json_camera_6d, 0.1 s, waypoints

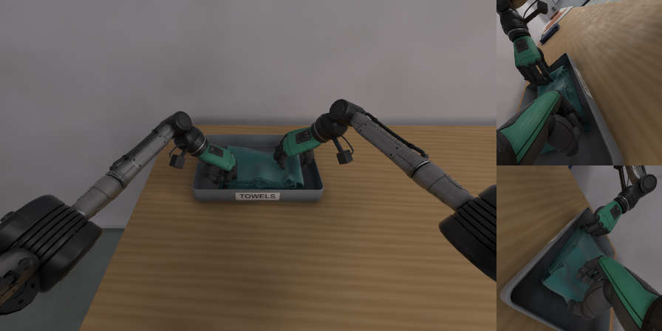R 137 -3 702, 8 50 86, -100 4 7, 43, tips 15 18 125, 21 76 126, 4 76 125, -13 76 122, -28 79 110. L -71 58 682, -1 74 67, -100 1 -3, 0, tips 21 -44 80, 17 -49 125, 6 -43 74, -10 -40 66, -22 -39 59. Base. Head 0 36. Camera 520, 0 -74 -67
{"right": {"position": [0.137, -0.003, 0.702], "rotation": [0.001, 0.863, -0.506, -0.997, 0.042, 0.069], "gripper": 0.043, "thumb": [0.015, 0.018, 0.125], "index": [0.021, 0.076, 0.126], "middle": [0.004, 0.076, 0.125], "ring": [-0.013, 0.076, 0.122], "little": [-0.028, 0.079, 0.110]}, "left": {"position": [-0.071, 0.058, 0.682], "rotation": [0.032, 0.674, -0.738, -0.999, 0.013, -0.032], "gripper": 0.000, "thumb": [0.021, -0.044, 0.080], "index": [0.017, -0.049, 0.125], "middle": [0.006, -0.043, 0.074], "ring": [-0.010, -0.040, 0.066], "little": [-0.022, -0.039, 0.059]}, "base": [0.000, 0.000, 0.000], "head": [-0.002, 0.627]}

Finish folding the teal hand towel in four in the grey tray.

{"right": {"position": [0.137, -0.016, 0.686], "rotation": [-0.003, 0.858, -0.514, -0.998, 0.032, 0.060], "gripper": 0.050, "thumb": [0.015, 0.014, 0.125], "index": [0.021, 0.079, 0.126], "middle": [0.004, 0.079, 0.125], "ring": [-0.013, 0.080, 0.122], "little": [-0.028, 0.082, 0.110]}, "left": {"position": [-0.071, 0.060, 0.683], "rotation": [0.033, 0.672, -0.740, -0.999, 0.019, -0.028], "gripper": 0.000, "thumb": [0.021, -0.045, 0.080], "index": [0.016, -0.056, 0.126], "middle": [0.006, -0.043, 0.075], "ring": [-0.010, -0.040, 0.066], "little": [-0.022, -0.039, 0.060]}, "base": [0.000, 0.000, 0.000], "head": [0.010, 0.627]}
